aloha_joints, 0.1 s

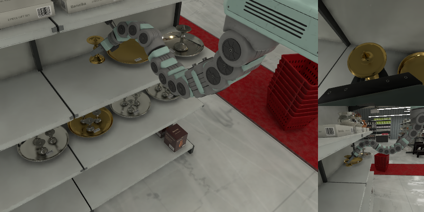R joints 0 14 3 21 27 -27 156, 855 88 101, 64 35 -69, 47 -88 0, 33. Torso joints 427. Base. Camera -244 626 882, 54 -49 -69, -62 -78 8
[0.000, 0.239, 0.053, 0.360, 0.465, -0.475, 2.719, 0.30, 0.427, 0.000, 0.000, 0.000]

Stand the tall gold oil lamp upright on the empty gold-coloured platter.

[0.065, 0.242, 0.064, 0.355, 0.478, -0.471, 2.723, 0.00, 0.427, 0.000, 0.000, 0.000]
